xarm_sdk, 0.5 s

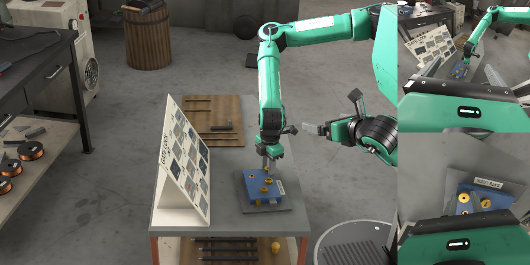R 538 -35 56, 0 0 -100, -33 95 0, 34. L 498 285 449, 25 -89 -37, -97 -26 -4, 110. Base. Camera 996 1310 1152, -13 -82 -56, -99 16 -1
right.set_servo_cartesian([538.3, -34.5, 55.5, 179.9, -0.2, -161.0])
right.set_gripper_position(259)
left.set_servo_cartesian([497.7, 284.9, 448.7, -173.5, -68.3, -81.1])
left.set_gripper_position(850)
base.move(0.0, 0.0, 0.0)

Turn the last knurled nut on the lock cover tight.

right.set_servo_cartesian([538.2, -35.0, 55.6, 179.8, -0.3, -124.4])
right.set_gripper_position(151)
left.set_servo_cartesian([497.8, 284.8, 448.8, -173.3, -68.2, -81.3])
base.move(0.0, 0.1, 0.0)
